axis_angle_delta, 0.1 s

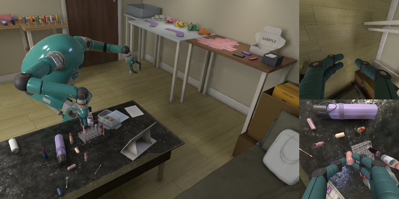R 401 -488 571, -4 4 -100, -56 83 6, 10, tips 0 -14 145, 12 14 147, -12 13 147. L 560 414 575, 47 19 -86, 67 56 48, 27, tips 0 23 145, 12 -21 146, -12 -21 146. Base. Camera 895 -1522 1438, -9 85 -51, 99 14 6

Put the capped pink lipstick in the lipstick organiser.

right position: 1.8 4.5 -0.5; rotation: 0.07 -0.03 1.00 18.4; gripper: 0.0; thumb: 0.0 1.1 -0.4; index: 0.0 -1.0 -0.4; middle: 0.0 -0.9 -0.3
left position: 0.0 0.0 0.0; gripper: 2.8; thumb: 0.0 0.1 -0.1; index: 0.0 0.0 0.0; middle: 0.0 0.0 0.0
base: 0.0 0.0 0.0
